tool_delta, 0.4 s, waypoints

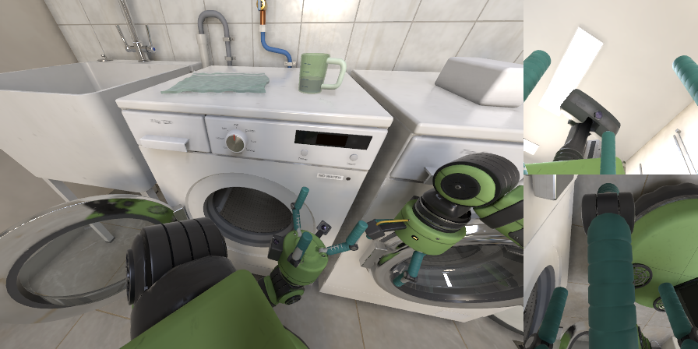R 293 387 185, 0 100 0, 56 0 -83, 102. L 97 212 168, 18 -98 8, -33 1 95, 102. Camera 970, 0 63 78, 100 0 0

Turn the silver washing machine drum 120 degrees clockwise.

R500500500500500500501 L469587371474541526500
